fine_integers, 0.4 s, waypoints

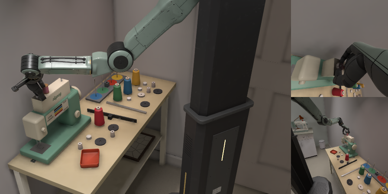R 430 559 292, 5 -31 -95, 99 16 0, 10, tips 22 36 129, 23 77 131, 8 52 89, -13 48 80. Base. Camera -918 764 1102, 74 -41 -54, -48 -88 0
43017,55906,29233,18723,21966,-2985,986,2191,3569,12941,2330,7686,13101,799,5245,8938,-1344,4838,7962,0,0,0

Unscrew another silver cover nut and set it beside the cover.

43056,55944,29177,18526,22101,-2949,0,2509,5707,11666,2852,5249,11570,800,5245,8539,-1344,4838,7562,-6,0,-7
